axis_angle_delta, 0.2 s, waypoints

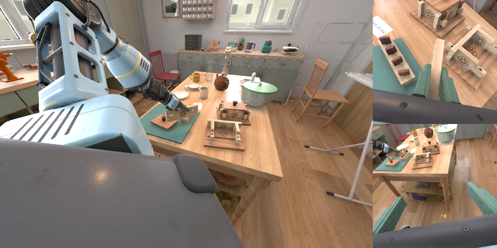R 378 -185 355, 38 84 -40, 92 -40 3, 110. L 382 637 146, 77 5 -63, 6 -100 0, 16. Base. Head 69 37. Camera 171 82 490, 28 75 -60, 94 -35 0

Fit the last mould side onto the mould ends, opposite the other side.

right position: 0.0 0.0 0.0
left position: 2.9 -4.6 0.1; rotation: 0.00 0.00 -1.00 7.5; gripper: 0.0
base: 0.0 0.0 0.0
